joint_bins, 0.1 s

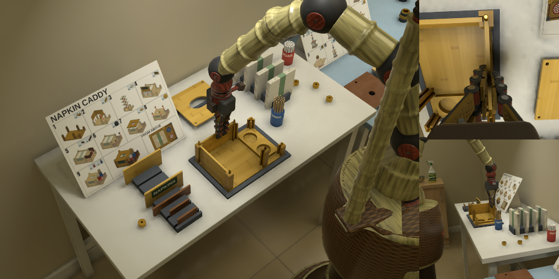R joints -37 25 33 86 -1 36 -69, 499 357 96, 1 0 -100, 96 29 1, 5. Torso joints 287. Base. Camera -622 863 1447, 61 -25 -75, -38 -92 0

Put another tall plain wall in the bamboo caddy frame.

128 128 128 128 128 128 128 0 128 128 128 128
